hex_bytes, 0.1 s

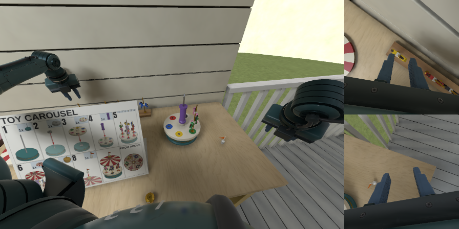R 351 298 261, 39 85 36, 68 0 -73, 46. L -515 328 537, -18 94 29, 84 0 54, 29. Base. Head 20 40. Camera 500, 0 64 77, 100 0 0

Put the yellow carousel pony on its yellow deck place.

80080080080080080095F7D27F687F800800800D2F800800800800800
